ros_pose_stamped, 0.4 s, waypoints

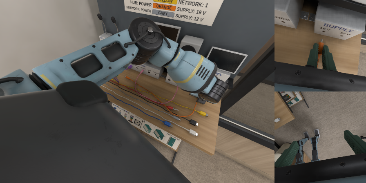R 433 -276 307, 0 0 -100, 0 -100 0, 110. L 668 70 37, 55 15 -82, 25 -97 -1, 11. Base. Head 44 50. Camera 174 54 512, 46 45 -77, 70 -71 0
right_pose: {position: {x: 0.4330, y: -0.2759, z: 0.3066}, orientation: {x: -1.000, y: 0.000, z: 0.000, w: 0.000}}
right_gripper: {position: 0.1100}
left_pose: {position: {x: 0.6678, y: 0.0702, z: 0.0366}, orientation: {x: -0.947, y: -0.117, z: -0.297, w: 0.040}}
left_gripper: {position: 0.0114}
base: {forward: 0.0000, left: 0.0000, turn_left: 0.000}
head: {pan: 0.774, tilt: 0.873}

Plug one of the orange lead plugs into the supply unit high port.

right_pose: {position: {x: 0.4330, y: -0.2759, z: 0.3065}, orientation: {x: -1.000, y: 0.000, z: 0.000, w: 0.000}}
left_pose: {position: {x: 0.6802, y: 0.0738, z: 0.0409}, orientation: {x: -0.946, y: -0.114, z: -0.300, w: 0.036}}
left_gripper: {position: 0.0000}
base: {forward: 0.0002, left: 0.0000, turn_left: 0.000}
head: {pan: 0.772, tilt: 0.873}
